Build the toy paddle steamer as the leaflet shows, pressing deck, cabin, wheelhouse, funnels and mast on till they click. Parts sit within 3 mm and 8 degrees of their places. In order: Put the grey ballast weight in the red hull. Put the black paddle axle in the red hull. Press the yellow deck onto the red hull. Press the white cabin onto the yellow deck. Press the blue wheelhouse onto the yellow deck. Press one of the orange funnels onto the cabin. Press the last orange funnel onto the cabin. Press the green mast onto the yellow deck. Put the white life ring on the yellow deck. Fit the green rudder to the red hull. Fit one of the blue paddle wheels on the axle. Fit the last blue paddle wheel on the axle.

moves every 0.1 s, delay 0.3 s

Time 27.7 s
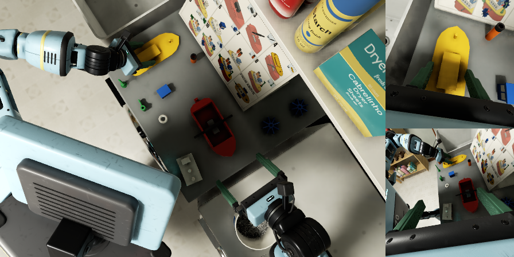C585 R528689243449560562583517553110e559715158 L462761338555576535553500415066e356699322

hold
L500500500500500500462
hold
hold
L500501501
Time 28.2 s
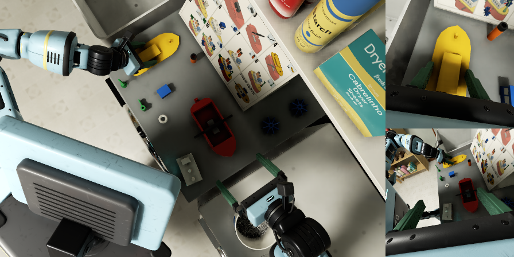C585 R528689243449560562583517553110e559715158 L463762339555576535553500415066e358699323

hold
hold
hold
hold
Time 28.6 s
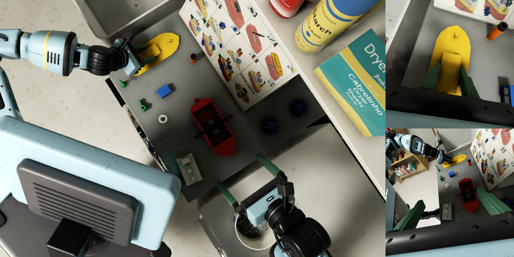C585 R528689243449560562583517553110e559715158 L463762339555576535553500415039e358699323

L500491500
L500479500e497491499
L502468499500506500500
L503463496500512500500
L507465490500516500500
L512471483500518500500
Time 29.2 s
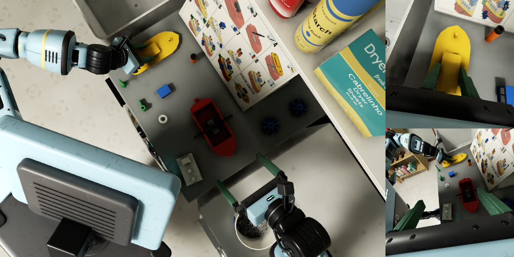C585 R528689243449560562583517553110e559715158 L463758339555576535553500415039e357698322

L516480478500519500500
L517486475500519500500
L517491474500518500500
L517495474500518500500e513493505
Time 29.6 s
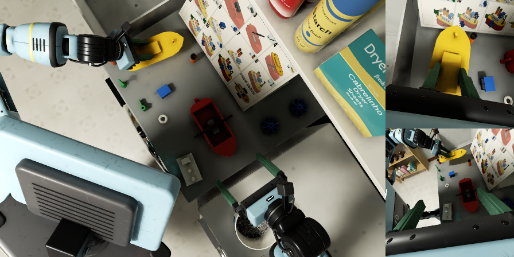C585 R528689243449560562583517553110e559715158 L466744334561576522533500406039e355695321

L517497475500518499500e515493505
L516498476500518499500e516494505
L515500475500519500500e517494505
L515500475500519500500
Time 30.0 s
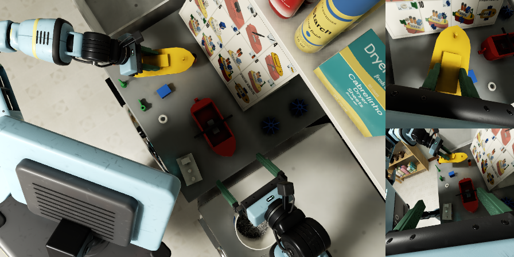C585 R528689243449560562583517553110e559715158 L473740323564577504506500400039e360692323

L515500476500518500500
L514499477500518500500
L514500476500518500500
L514500475500519500500
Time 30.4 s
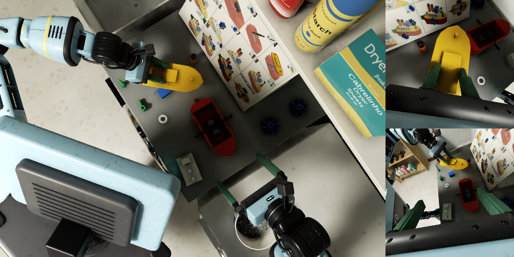C585 R528690243449560562583517553110e559715158 L480739312563577486478500402039e368689325

L515500475500518500500
L515500475500518500500
L515500474500518500500
L516501473500518500500e532501501
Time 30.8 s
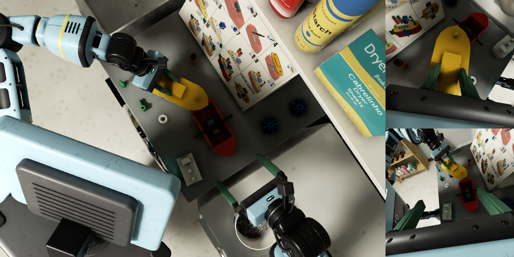C585 R528689243449560562583517553110e559715158 L486739301556577469452500412039e378689328

L517502472500518500500e536501500
L518504471500518500500e536504498
L517509472500516500500e537505496
L515512476500513500500
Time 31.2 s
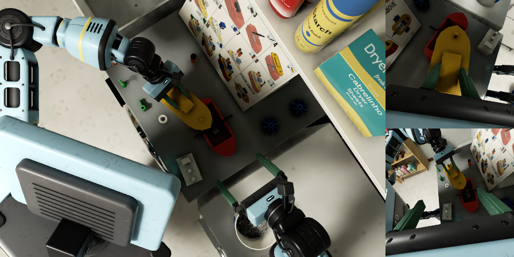C585 R528689243449560562583517553110e559714158 L493739290546577455430500429039e391690329

L509514485500508500500
L503514495
L500508500
hold
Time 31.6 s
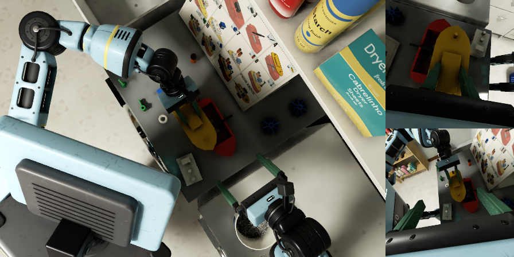C585 R528689243449560562583517553110e559714158 L500743278533577445415500448039e407692327

L500500500
hold
L501500500
L505500499
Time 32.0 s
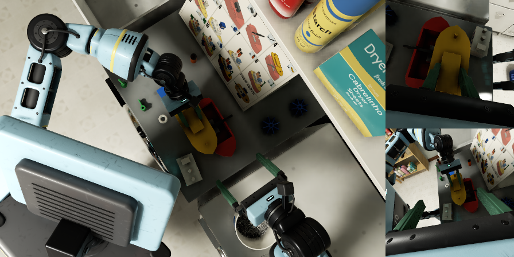C585 R528689243449560562583517553110e559714158 L501747276532577444413500450039e409694327

L510500499
L515501498
L518501497
L519501497
L519501498
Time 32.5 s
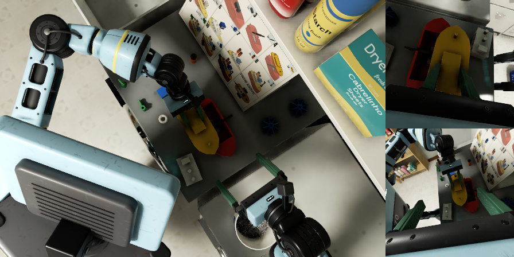C585 R528689243449560562583517553110e559714158 L503747276532577444413500450039e411695326

L519503498
L518504498500500499500
L513506498
L507508499
